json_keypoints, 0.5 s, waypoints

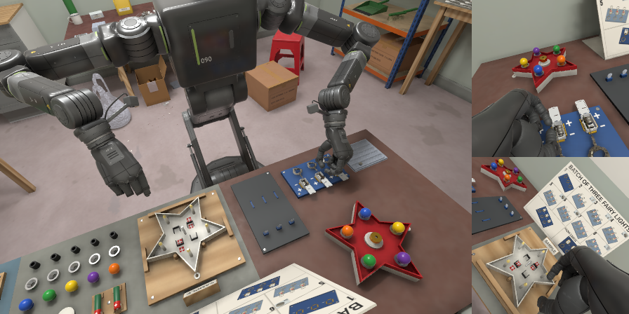R 397 -329 952, 0 0 -100, 94 34 0, 17, tips 15 24 124, 15 69 125, 7 43 74, -10 40 66, -21 39 60. L 464 181 820, 5 -42 -91, -99 -13 0, 0, tips 17 -37 107, 18 -58 108, 6 -43 74, -10 -40 66, -22 -39 59. Base. Camera 817 -205 1420, -65 20 -74, 37 93 -8
{"right": {"points": [397.5, -328.7, 1072.1, 379.8, -334.8, 952.1, 414.3, -322.2, 952.0], "thumb": [15.1, 24.5, 124.4], "index": [15.5, 69.0, 125.4], "middle": [6.7, 43.3, 73.6], "ring": [-9.5, 40.0, 66.3], "little": [-21.5, 39.0, 59.5]}, "left": {"points": [457.4, 231.6, 928.4, 453.8, 179.9, 819.6, 473.7, 182.5, 819.6], "thumb": [17.4, -36.7, 106.5], "index": [18.4, -57.6, 108.3], "middle": [5.9, -43.1, 74.1], "ring": [-9.6, -40.0, 66.2], "little": [-21.7, -38.9, 59.3]}, "base": [0.0, 0.0, 0.000]}

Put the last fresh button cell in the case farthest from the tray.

{"right": {"thumb": [15.3, 24.8, 124.4], "index": [15.4, 68.9, 125.3], "middle": [6.7, 43.4, 73.8], "ring": [-9.6, 40.0, 66.5], "little": [-21.3, 39.1, 59.5]}, "left": {"points": [468.1, 243.4, 938.9, 453.9, 199.1, 827.6, 478.2, 197.6, 827.8], "thumb": [17.4, -32.8, 106.5], "index": [18.4, -61.0, 108.3], "middle": [5.7, -43.3, 73.9], "ring": [-9.7, -39.9, 65.5], "little": [-21.5, -38.8, 59.3]}, "base": [0.1, -0.1, 0.000]}
